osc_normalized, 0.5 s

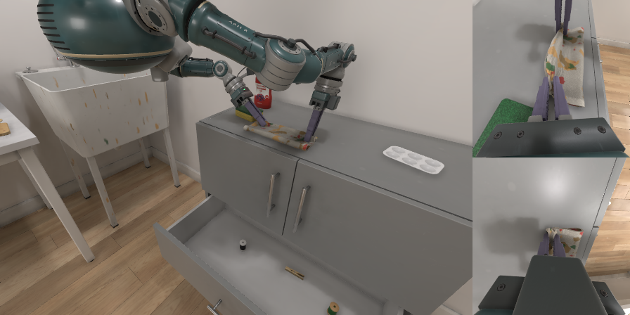R 296 -431 819, -15 8 -99, -99 3 15, 8. L 302 -265 819, 6 -75 -65, -97 -21 15, 8. Camera -300 -614 1114, 67 51 -54, 62 -79 1

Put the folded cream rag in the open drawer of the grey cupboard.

[-0.002, -0.002, 0.324, 0.004, 0.001, -0.001, 0.89, 0.005, 0.000, 0.322, 0.000, 0.000, 0.000, 0.90]
